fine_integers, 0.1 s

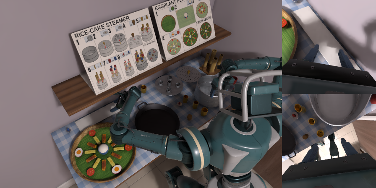R 335 -154 188, 0 0 -100, -4 -100 0, 76. L 570 422 56, 36 56 -74, 84 -54 0, 65. Base. Camera -276 567 1090, 63 -24 -74, -36 -93 0
33479,-15393,18752,31364,-658,-45,7597,56991,42206,5637,-23243,-12723,-8898,6482,0,0,0

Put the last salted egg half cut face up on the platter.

33474,-15404,18741,31371,-656,-56,7597,60417,38082,5642,-23397,-12444,-9086,6482,6,-1,0
